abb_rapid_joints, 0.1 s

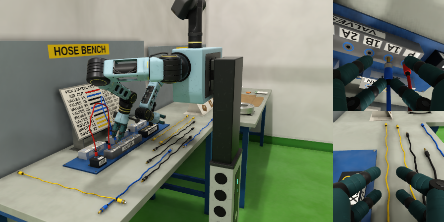R joints 81 10 -134 89 77 -111 -91, 375 -255 106, -2 -91 -42, -100 3 0, 20, tips 19 -18 131, 19 18 131, -19 18 131, -19 -18 131. L joints 92 27 -121 110 62 -68 24, 443 101 111, 29 11 -95, -35 94 0, 40, tips 19 28 131, 19 -28 131, -19 -10 131, -19 10 131. Torso joints 840. Base. Camera -355 1143 574, 43 -87 -25, -90 -43 -2
T_ROB_R: MoveAbsJ [81.1,10.1,-133.7,88.7,77.1,-110.6,-91.0], vmax, fine, tool0;
T_ROB_R: g_MoveTo 19.6;
T_ROB_R: Set_thumb [18.6,-17.9,130.9];
T_ROB_R: Set_index [18.6,17.9,130.8];
T_ROB_R: Set_middle [-18.6,18.4,131.0];
T_ROB_R: Set_ring [-18.6,-18.2,131.0];
T_ROB_L: MoveAbsJ [91.7,26.8,-120.7,110.1,61.6,-67.8,23.9], vmax, fine, tool0;
T_ROB_L: g_MoveTo 40.5;
T_ROB_L: Set_thumb [18.6,28.3,130.9];
T_ROB_L: Set_index [18.6,-28.4,131.1];
T_ROB_L: Set_middle [-18.6,-9.6,131.3];
T_ROB_L: Set_ring [-18.6,9.6,131.3];
Set_torso [840.3];
Set_base [0.0,0.0,0.0];

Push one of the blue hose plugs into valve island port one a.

T_ROB_R: MoveAbsJ [80.4,9.4,-134.8,88.0,76.4,-111.1,-91.2], vmax, fine, tool0;
T_ROB_R: g_MoveTo 19.8;
T_ROB_R: Set_thumb [18.6,-18.1,131.4];
T_ROB_R: Set_index [18.6,18.2,130.9];
T_ROB_R: Set_middle [-18.6,18.5,131.2];
T_ROB_R: Set_ring [-18.6,-18.8,131.2];
T_ROB_L: MoveAbsJ [91.2,26.6,-121.0,109.5,60.8,-67.4,23.8], vmax, fine, tool0;
T_ROB_L: g_MoveTo 40.1;
T_ROB_L: Set_index [18.6,-27.8,131.1];
T_ROB_L: Set_middle [-18.6,7.1,123.4];
T_ROB_L: Set_ring [-18.6,-7.2,123.4];
Set_base [0.0,0.3,0.0];
